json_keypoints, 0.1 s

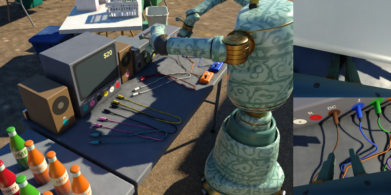R 567 -197 79, 38 0 -93, 1 -100 0, 32. L 655 39 48, 36 -2 -93, 0 -100 2, 12. Base. Camera -149 1225 804, 47 -66 -59, -83 -55 -4
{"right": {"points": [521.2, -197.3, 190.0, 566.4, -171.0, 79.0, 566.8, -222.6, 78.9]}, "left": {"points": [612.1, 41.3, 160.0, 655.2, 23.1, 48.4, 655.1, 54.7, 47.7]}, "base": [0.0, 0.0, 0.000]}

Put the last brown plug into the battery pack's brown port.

{"right": {"points": [521.2, -197.2, 189.9, 566.4, -170.9, 78.8, 566.8, -222.5, 78.8]}, "left": {"points": [611.4, 40.9, 160.3, 654.5, 12.7, 48.9, 654.3, 64.3, 47.7]}}
